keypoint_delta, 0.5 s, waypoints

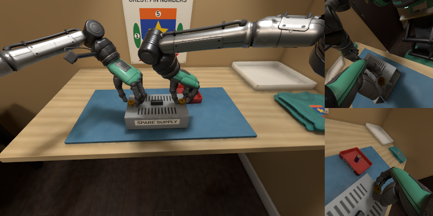R 72 293 389, 1 100 0, 94 -1 35, 20, tips 15 28 124, 24 61 125, 6 64 125, -10 43 56, -22 42 50. L -107 289 377, 1 100 1, -92 1 39, 34, tips 15 -22 124, 24 -71 126, 6 -71 126, -10 -41 65, -21 -39 59. Base. Head -3 33. Camera 392, 0 65 76, 100 -1 0

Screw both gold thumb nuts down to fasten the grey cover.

R513467491482500486518500514t500488500i500515500m500513500r500499504l500498503 L488468491480500500518500501t500510500i500490500m500490500r500500500l500500499 B500501500 E499500
